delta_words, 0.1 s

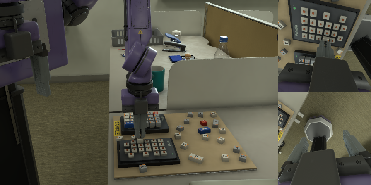R -205 196 420, 0 100 0, -57 0 -82, 94. L 0 411 663, 0 100 0, -100 0 -9, 4. Base. Camera 466, 0 40 91, 100 1 0

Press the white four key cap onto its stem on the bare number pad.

R right 0 L down 7 open 3 B500500500
